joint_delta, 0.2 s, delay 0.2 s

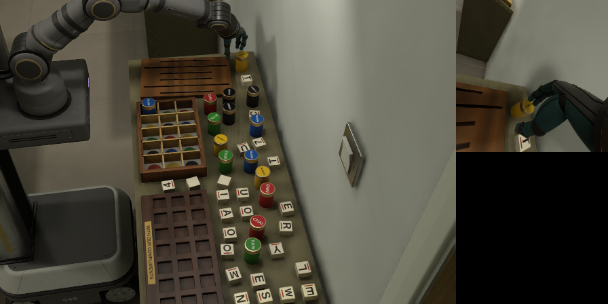R joints 5 44 11 71 27 42 -61, 623 104 90, 0 0 -100, 69 72 0, 46, tips 12 10 105, 18 68 105, 3 69 106. Torso joints 489. Base. Camera 338 -1231 1139, 14 66 -74, 98 -18 3

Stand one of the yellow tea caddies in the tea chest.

R453587475368476518559501t500499500i500500500m500500500 B500500500
